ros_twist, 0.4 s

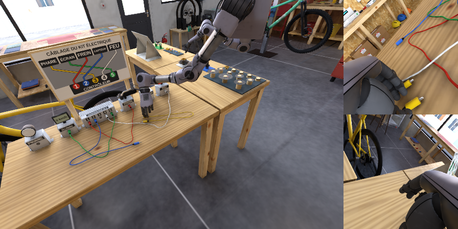R 400 -330 214, 0 2 -100, 100 0 0, 96, tips 15 -12 123, 26 106 124, 5 106 125, -16 106 122, -40 102 103. L 484 360 33, 2 0 -100, 52 -86 1, 23, tips 15 -28 124, 22 -65 125, 5 -66 126, -11 -40 66, -27 -38 59. Base. Camera -46 1002 672, 36 -68 -63, -91 -41 -7

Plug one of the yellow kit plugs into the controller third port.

right_twist: {linear: {x: 0.000, y: 0.000, z: 0.000}, angular: {x: 0.00, y: 0.00, z: 0.00}}
right_gripper: {position: 0.096}
right_thumb: {thumb_x: 0.000, thumb_y: 0.000, thumb_z: 0.000}
right_index: {index_x: 0.000, index_y: 0.000, index_z: 0.000}
right_middle: {middle_x: 0.000, middle_y: 0.000, middle_z: 0.000}
right_ring: {ring_x: 0.000, ring_y: 0.000, ring_z: 0.000}
right_little: {little_x: 0.000, little_y: 0.000, little_z: 0.000}
left_twist: {linear: {x: 0.000, y: -0.001, z: -0.046}, angular: {x: -0.01, y: 0.03, z: 0.00}}
left_gripper: {position: 0.023}
left_thumb: {thumb_x: 0.000, thumb_y: 0.000, thumb_z: 0.000}
left_index: {index_x: 0.000, index_y: 0.000, index_z: 0.000}
left_middle: {middle_x: 0.000, middle_y: 0.000, middle_z: 0.000}
left_ring: {ring_x: 0.000, ring_y: 0.000, ring_z: 0.000}
left_little: {little_x: 0.000, little_y: 0.000, little_z: 0.000}
cmd_vel: {linear: {x: 0.000, y: -0.001}, angular: {z: 0.000}}
